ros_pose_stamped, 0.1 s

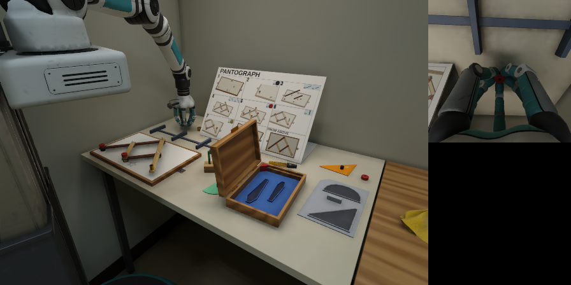R 550 461 815, 0 0 -100, 53 85 0, 18, tips 0 -16 146, 16 -5 146, 10 14 146, -11 14 146, -16 -5 146. Base. Camera 35 -615 1266, 48 76 -43, 84 -54 -2
pose: {position: {x: 0.5500, y: 0.4612, z: 0.8154}, orientation: {x: 0.278, y: 0.961, z: -0.002, w: 0.000}}
gripper: {position: 0.0180}
thumb: {thumb_x: 0.0000, thumb_y: -0.0163, thumb_z: 0.1459}
index: {index_x: 0.0156, index_y: -0.0050, index_z: 0.1460}
middle: {middle_x: 0.0102, middle_y: 0.0138, middle_z: 0.1460}
ring: {ring_x: -0.0105, ring_y: 0.0140, ring_z: 0.1460}
little: {little_x: -0.0159, little_y: -0.0050, little_z: 0.1461}
base: {forward: 0.0000, left: 0.0000, turn_left: 0.000}

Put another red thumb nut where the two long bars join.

pose: {position: {x: 0.5418, y: 0.4559, z: 0.8556}, orientation: {x: 0.194, y: 0.981, z: -0.002, w: 0.000}}
gripper: {position: 0.0033}
thumb: {thumb_x: 0.0000, thumb_y: -0.0119, thumb_z: 0.1435}
index: {index_x: 0.0087, index_y: -0.0024, index_z: 0.1421}
middle: {middle_x: 0.0060, middle_y: 0.0077, middle_z: 0.1421}
ring: {ring_x: -0.0059, ring_y: 0.0079, ring_z: 0.1424}
little: {little_x: -0.0088, little_y: -0.0023, little_z: 0.1422}
